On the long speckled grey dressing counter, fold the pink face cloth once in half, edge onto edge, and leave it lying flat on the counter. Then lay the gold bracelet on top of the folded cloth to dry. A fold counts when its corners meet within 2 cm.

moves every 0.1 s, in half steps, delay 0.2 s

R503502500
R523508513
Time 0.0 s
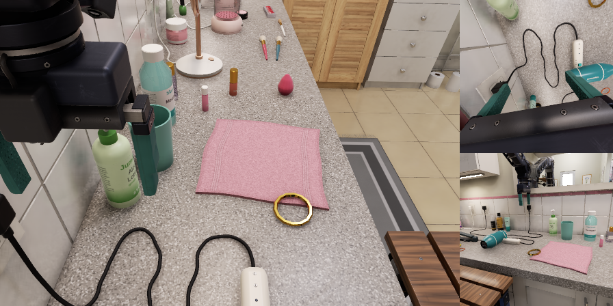C541 R468559303500600500600500500110e590455302

R557520534500504500497
R585532554500506500500
R596540560500506500495
R596546560500506500500
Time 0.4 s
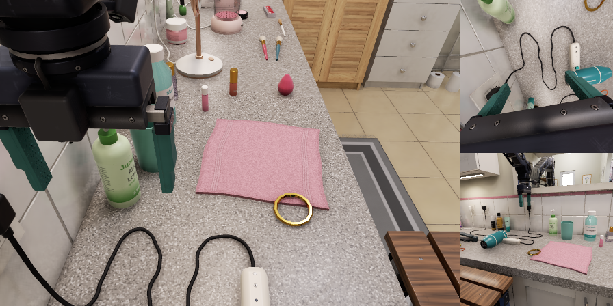C541 R476562307500600500600500498110e595452304

R597548558500506500500
R594550559500506500500
R593554557500506500497
R591556556500506500500
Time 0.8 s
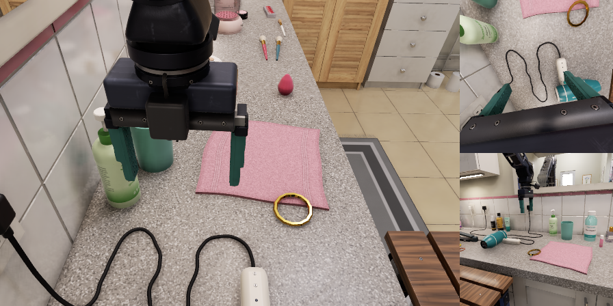C541 R493571318500600500600500495105e604447307

R589560555500506500500
R587562555500506500500
R584564553500506500500
R579568549500506500500
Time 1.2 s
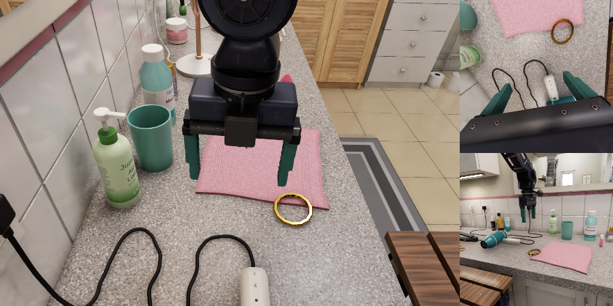C541 R509581328500600500600500491102e610445309

R576570546500506500497
R573576544
R570578544501504498500
R553562533501504498500
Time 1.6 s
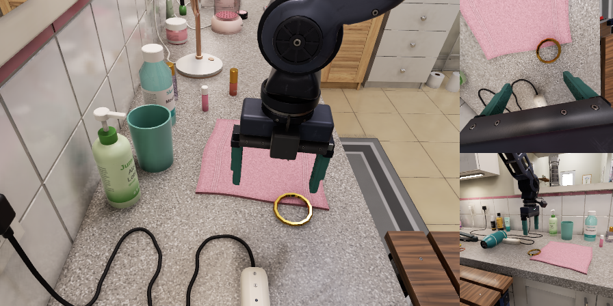C541 R523594337499600500599500487102e611445313

R532536518
hold
hold
hold
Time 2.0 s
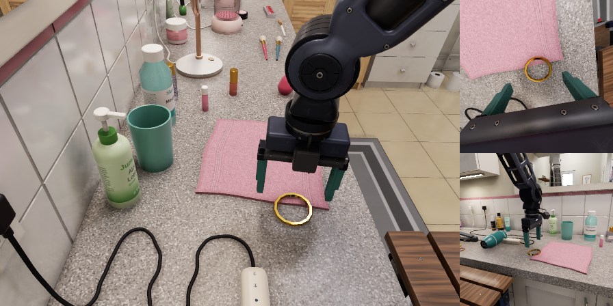C541 R529602341500600500599500486099e609446316

R500500500
hold
hold
hold
hold
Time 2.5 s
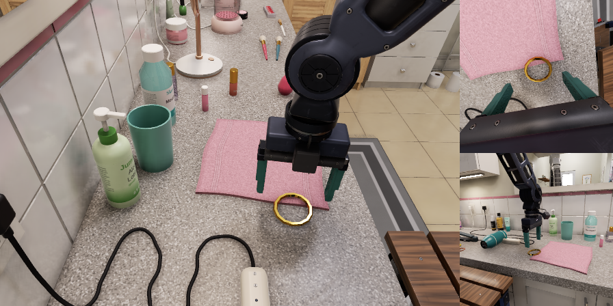C541 R529602341500600500599500486099e609446316

hold
hold
R504502501
hold
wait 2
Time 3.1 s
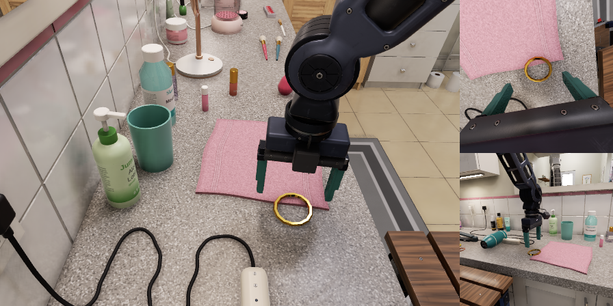C541 R529602341500600500599500486099e609446316

R506520499
R507540501499500502497
R510554503
R510556503
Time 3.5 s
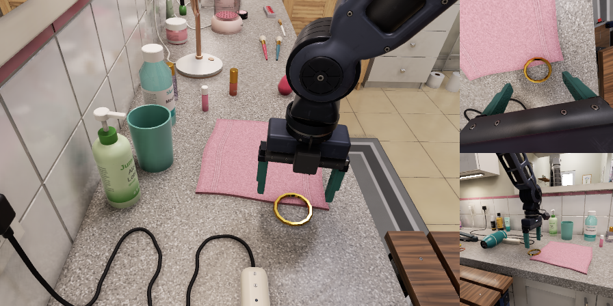C541 R530605341500600500599500486099e607447317

R509548502
R506540499
R503522500
hold
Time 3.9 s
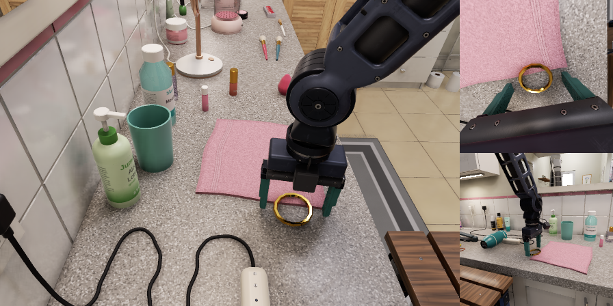C541 R531614341500600500599500486096e601451320

R502502501
R502502501500500500460
R502502501500500500460
R503502500500500500460
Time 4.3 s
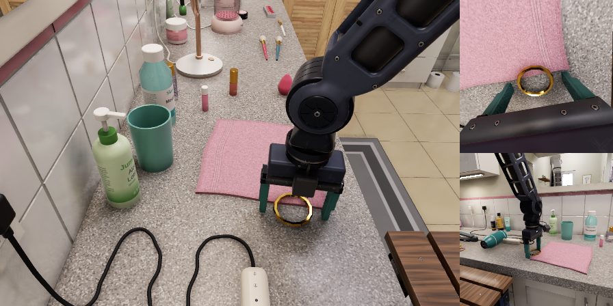C541 R531615342500600500599500486096e601451320

hold
R503500500500500500460
R502500501500500500490
R502500501500500500490
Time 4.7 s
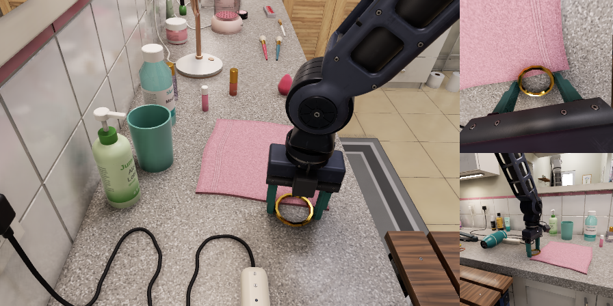C541 R531615342500600500599500486070e600451320

R500502500500500500490
hold
hold
R503500500
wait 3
R503488497
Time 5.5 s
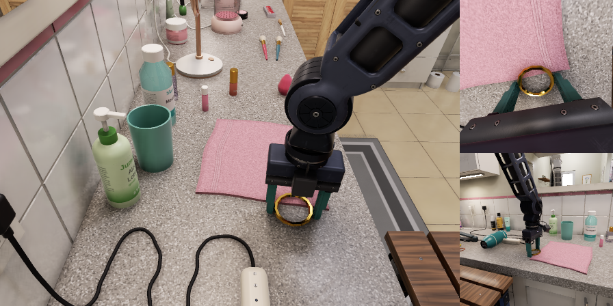C541 R531615342500600500599500486070e600451320

R502478491
R499470473
R495478455
R493494442
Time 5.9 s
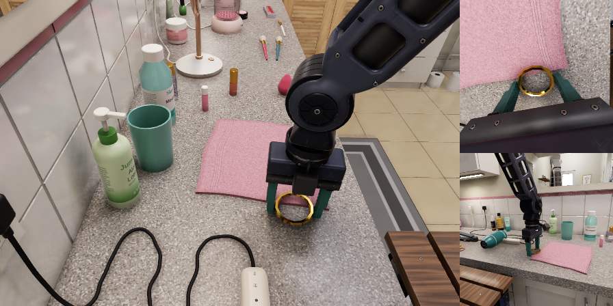C541 R531612341500600500599500486070e603450318

R494516444
R497528459
R501530477
R502520491
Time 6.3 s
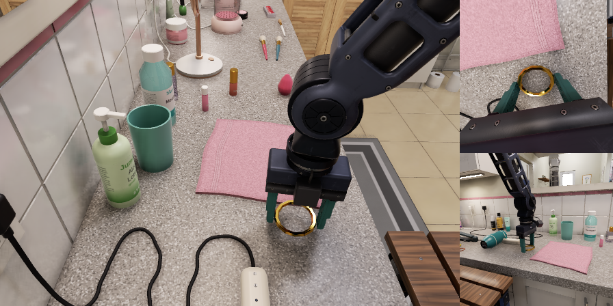C541 R529612331500600500599500486070e601450314

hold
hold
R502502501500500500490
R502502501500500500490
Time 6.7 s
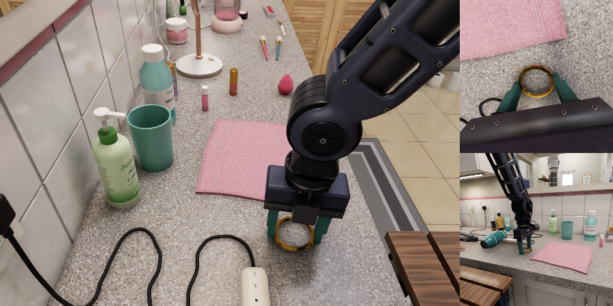C541 R529615329500600500599500485060e599451314

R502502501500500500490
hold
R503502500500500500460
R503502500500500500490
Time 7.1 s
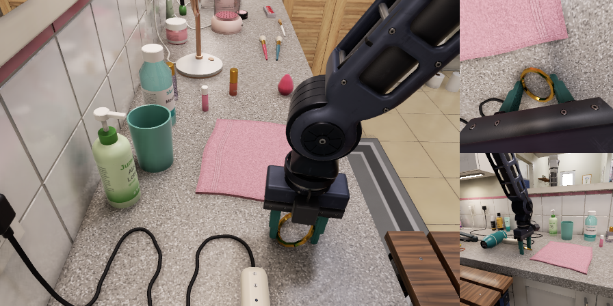C541 R529615329500600500599500485050e599451314

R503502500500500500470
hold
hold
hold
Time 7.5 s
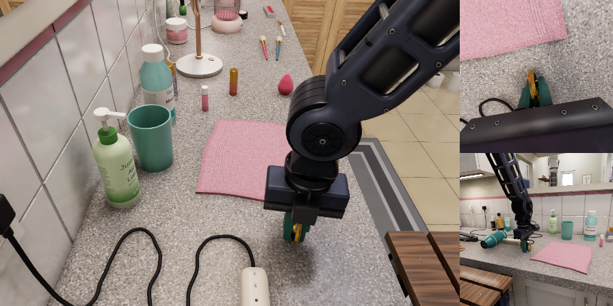C541 R529615329500600500599500486008e599451314

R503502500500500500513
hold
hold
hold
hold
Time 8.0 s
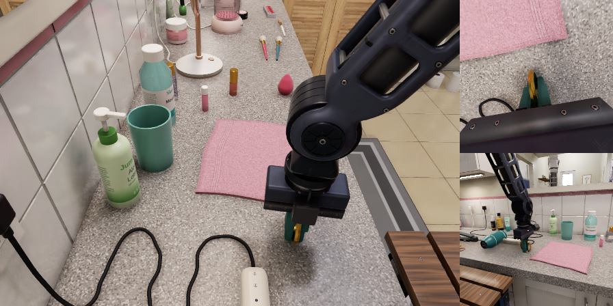C541 R530615329500600500599500485015e599451314

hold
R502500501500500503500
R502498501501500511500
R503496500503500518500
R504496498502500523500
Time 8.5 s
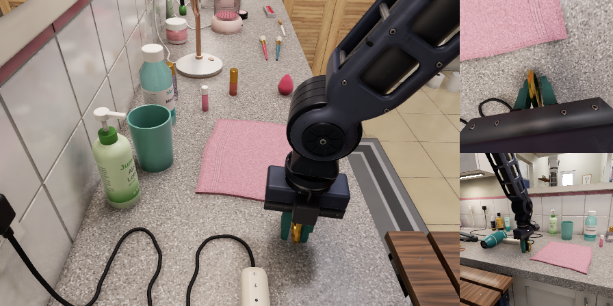C541 R529615329499600500599501485020e600450314

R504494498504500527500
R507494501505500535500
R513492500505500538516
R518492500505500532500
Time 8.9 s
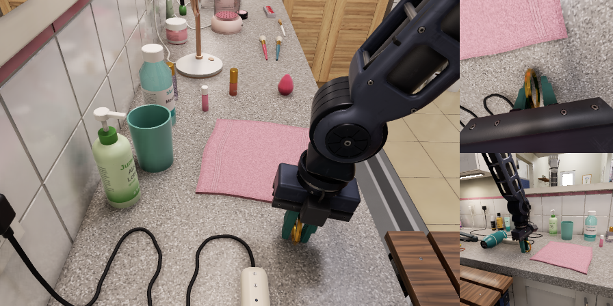C541 R530614329485599502598515486020e605447314

R525492497502500523532
R528492494
R531494497499500504521
R532498495500500500500
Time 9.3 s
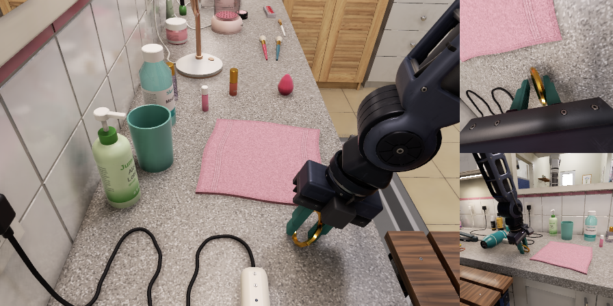C541 R532612329467594505593534486048e612445316

R534500497
R534500497
R534498497500500497500
R534496497498500490500
